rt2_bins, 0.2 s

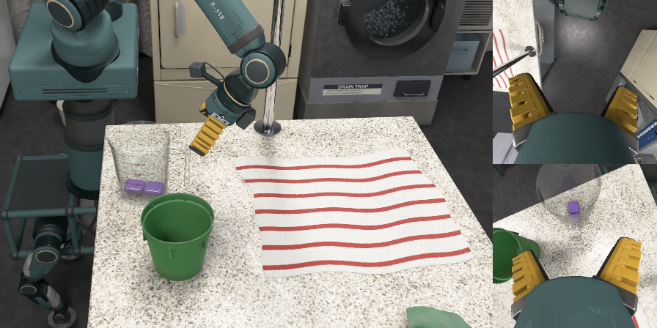R 313 -539 172, -56 13 -82, 22 97 0, 87. L 393 -18 460, 0 0 -100, 0 100 0, 87. Camera 239 -1486 848, 14 77 -62, 99 -13 6

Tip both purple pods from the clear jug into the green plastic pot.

0 126 128 125 128 128 128 1 128 128 128 128 128 128 1
